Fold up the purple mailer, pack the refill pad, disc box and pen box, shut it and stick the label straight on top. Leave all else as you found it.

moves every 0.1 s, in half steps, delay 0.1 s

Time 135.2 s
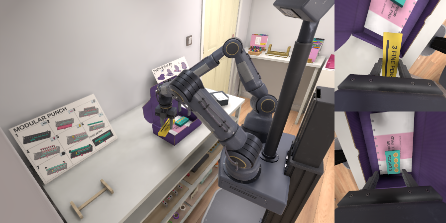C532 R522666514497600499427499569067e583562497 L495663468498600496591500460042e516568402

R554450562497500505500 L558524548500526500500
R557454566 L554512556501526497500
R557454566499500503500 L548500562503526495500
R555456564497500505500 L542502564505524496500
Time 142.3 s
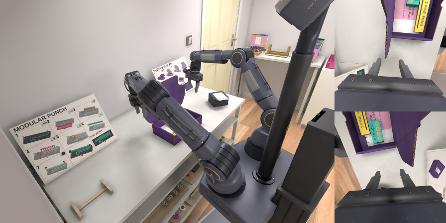C532 R536645549489599496433496574053e594574490 L458645478504599511573505432050e487575400

R468496530501488502497
R483496514503492501500
hold
hold
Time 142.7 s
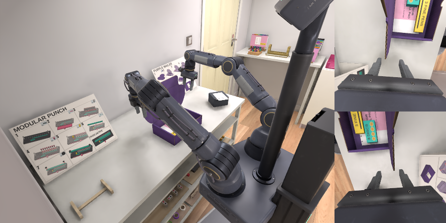C532 R530645555490599495427496568051e586586496 L458645478504599511573505432050e487574400

hold
R502498499
hold
L502498499
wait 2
R488498483 L516498516
R475498468500500500460 L529498531500500500460
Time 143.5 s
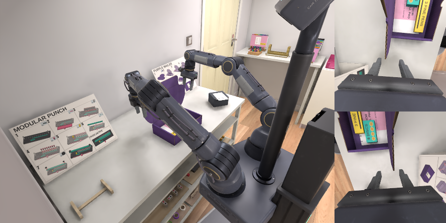C532 R530645555490599496427495568051e586586496 L458645478504599511573505432050e487574400

R475498468500500500460 L528498529500500500460
R482498476501500502460 L521498520500500500460
R493498485501506502500 L515498508502494499460
R503498491498514501500 L510500499502486499466
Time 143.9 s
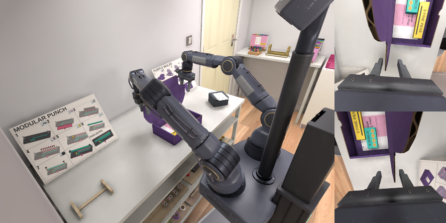C532 R525645549489599496427495569051e584584493 L463645484504599511573504432034e488575405

R509500489498524501461 L510500492502476499500
R510500486499532503500 L513498489502468499500
R511498484501536504500 L517500488503464501500
R513498483501536504500 L518500490503464501500
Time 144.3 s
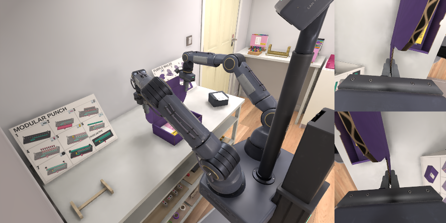C532 R526645547488599497440495580003e586580491 L465645483502599512583505445002e490573403

R513498481501536504500 L518500490504464501500
R511500482501536504500e506472475 L520500489504462501500
R510500480502538506500 L520500491504462501500
R508500480502538506500 L521500493504464501500
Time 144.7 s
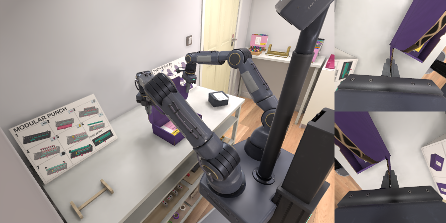C532 R528645544485599501464493593002e590572486 L469645481498599516595507470002e494568399

R506500481500538506500 L521500493504462501500
R506500481500536506500 L522500495504464501500
R506500479500536506500 L520502498504464501500
R504500480500536506500 L520502498506464500500
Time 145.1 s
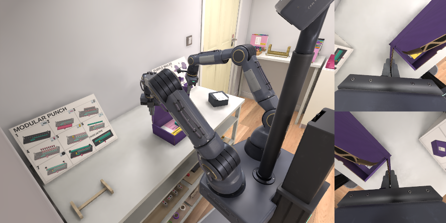C532 R529646540482598506491492599002e592567481 L473646480493598518600508497002e498564397

R502500480500536506500 L520502498506464500500
R501500479500536506500 L520502498506462500500
R502500480500536506500 L521502499506464500500
R500500481500536506500 L520502502506464500500
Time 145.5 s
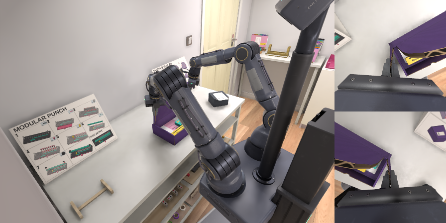C532 R530647536480597512520492598002e593563475 L477646480487597520596507526002e502561397

R498502482498536507500 L518502503506464500500
R498500482498536507500 L518502503506464500500
R498500480498536507500 L518502505508464499500
R496500482498536507500 L516502505508464499500
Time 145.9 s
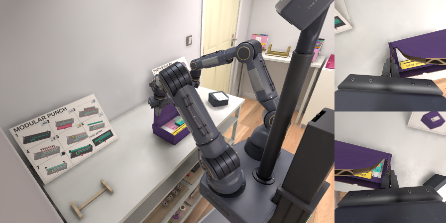C532 R529647532478596516546495589002e593560470 L481647481482596521586505551002e507559398

R494500483499536509500 L516502505508464499500
R494500483499536509500e482496472 L515502506508464499500
R493500484499536509500 L515502508508464498500
R495502485499532509500 L515504506510466499500
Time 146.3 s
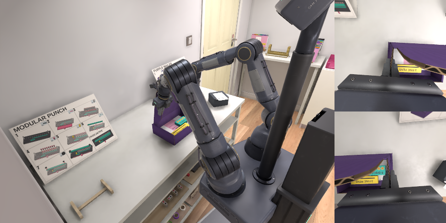C532 R528648528478595521568500573002e591559464 L484648482477595521569500572002e511558400

R505510484509520516500 L516512497516478510500
R517520482520506523500 L520520485522492522500e533482485
R525526479525500525500 L522526476524500528500
R524528482525496525500 L518528477522504529500
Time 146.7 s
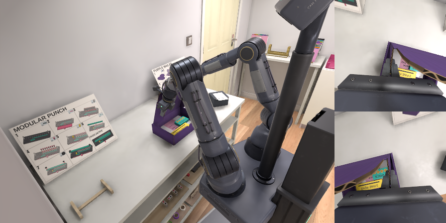C532 R528650525470590531578505562002e593556459 L487650482467590528557495582002e516555400

R521528487526494523500 L515528480520506529500
R520526489525492517500 L513526483518506528500
R518522492521492514500 L510522484514506523500e585502542
R515518493519492513500 L506520485509506522540
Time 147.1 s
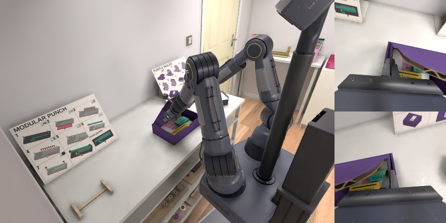C532 R533657522454576545574505567002e598554458 L491657478452576544563494578002e531552402

R507512496513496508500 L503512491507504515500
R501504497506498504500 L500504494502502508500e503504510
R499500498 L502494493499502504500e511498496
L510486491e512494486
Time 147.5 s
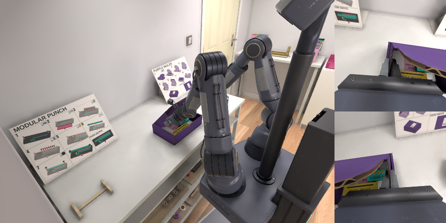C532 R535660521448569550571503570002e598555461 L492659476447568550566497575016e537553407

L522464476499502503500e519482454
L538436462
L550418452
L551414450
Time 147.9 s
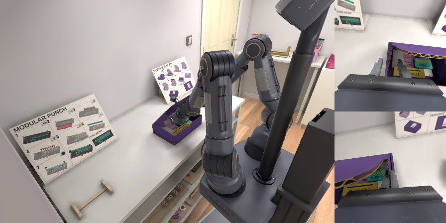C532 R535660521447568550571503570002e598555461 L496652471446568550568499574042e540549396

L548414455497492499500
L547414464492480501500
L542446501485478494500
L533494555482484485500
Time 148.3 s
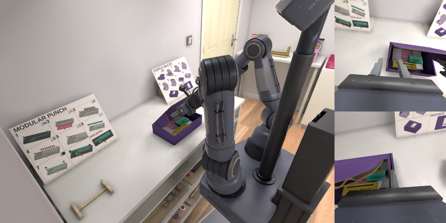C532 R535660521448569550571503570002e598555461 L507633462443569545563501578042e534547372

R504504499504500505500 L526502586481492479500
R506512498509498510500 L527478590481500475523
R507516496514498510500 L526442567482506472500
R506516494514496512500 L522414541482508472500
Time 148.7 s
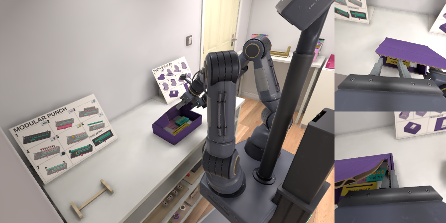C532 R535661521445565553571503570002e597556462 L513630477452582530557504582042e540548388

R503514491513496508500 L522446529482510472500
L525520532482512472500
L523564530482512472500
L519564521482512472500
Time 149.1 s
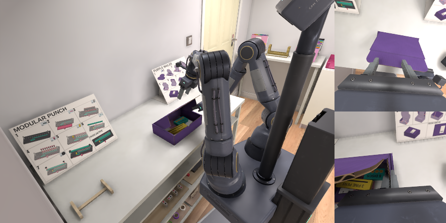C532 R536664520441558557570501572002e593558465 L518623486472594520564502577065e536550397

L512540511487508479500
L505514503495504491500
hold
L501498497500500500500
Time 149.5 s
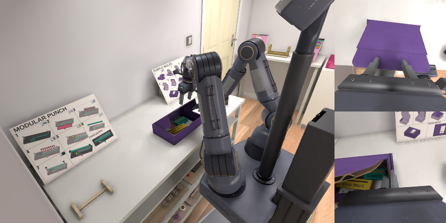C532 R536664520441558556570501572002e593558465 L521632489487598512568500573065e533554406

hold
hold
hold
L501498496
R502500499
